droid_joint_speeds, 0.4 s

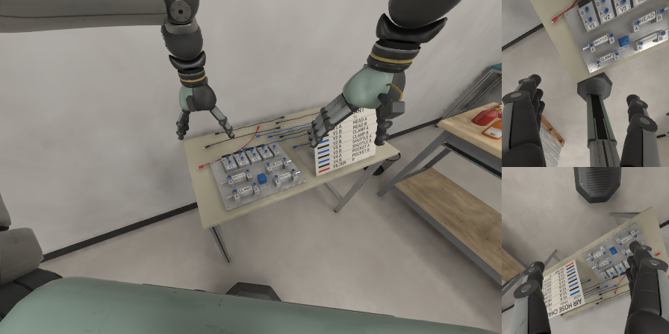R joints 147 33 -116 109 -84 46 68, 450 -178 1310, 0 0 -100, 0 100 0, 126, tips 0 -75 145, 23 74 147, 0 74 147, -23 74 147. L joints 131 30 -115 98 -84 34 -119, 528 185 1237, 0 0 -100, 0 -100 0, 126, tips 0 76 145, 23 -74 147, 0 -74 147, -23 -74 147. Torso joints 831. Base. Head 6 49. Camera 130 9 1554, 65 7 -76, 10 -99 0

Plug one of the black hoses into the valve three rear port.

[0.00, 0.01, 0.00, 0.01, 0.00, 0.00, 0.00, 0.00, 0.000, 0.000, 0.000, 0.000, 0.000, 0.000, 0.000, 0.000, 0.000, 0.000, 0.000, 0.000, 0.00, 0.00, 0.00, 0.00, 0.00, 0.00, 0.01, 0.00, 0.000, 0.000, 0.000, 0.000, 0.000, 0.000, 0.000, 0.000, 0.000, 0.000, 0.000, 0.000, 0.000, 0.149, -0.271, 0.345, 0.00, 0.00]
